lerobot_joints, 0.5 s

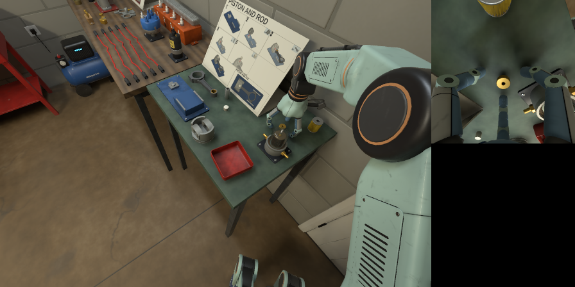R joints -14 36 75 -3 58 -149, 558 144 18, 0 0 -100, -96 27 0, 68, tips 0 -43 146, 36 21 147, -36 21 146. Torso joints 194. Base. Camera 44 233 580, 52 18 -83, 33 -94 0
{"j1.pos": -14.1, "j2.pos": 36.2, "j3.pos": 75.2, "j4.pos": -2.8, "j5.pos": 58.1, "j6.pos": -149.1, "grip.pos": 48, "thumb_x.pos": 0.0, "thumb_y.pos": -42.7, "thumb_z.pos": 146.5, "index_x.pos": 36.2, "index_y.pos": 21.2, "index_z.pos": 146.5, "middle_x.pos": -36.0, "middle_y.pos": 21.3, "middle_z.pos": 146.4, "t1.pos": 193.6, "forward.pos": 0.0, "left.pos": 0.0, "turn_left.pos": 0.0}

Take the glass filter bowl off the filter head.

{"j1.pos": -14.2, "j2.pos": 34.3, "j3.pos": 74.2, "j4.pos": -2.7, "j5.pos": 61.0, "j6.pos": -148.5, "grip.pos": 51, "thumb_x.pos": 0.0, "thumb_y.pos": -44.6, "thumb_z.pos": 146.3, "index_x.pos": 39.0, "index_y.pos": 22.6, "index_z.pos": 146.2, "middle_x.pos": -38.6, "middle_y.pos": 22.7, "middle_z.pos": 146.1, "t1.pos": 193.6, "forward.pos": -0.1, "left.pos": 0.0, "turn_left.pos": 0.0}
